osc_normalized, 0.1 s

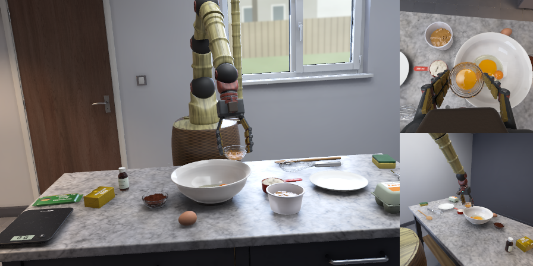R 660 92 1058, 37 4 -93, 13 -99 1, 86. Camera 1870 -33 1401, -98 0 -22, 2 100 -6

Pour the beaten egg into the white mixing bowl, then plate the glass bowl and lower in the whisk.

[-0.007, 0.146, -0.003, -0.005, 0.004, 0.056, -0.24]
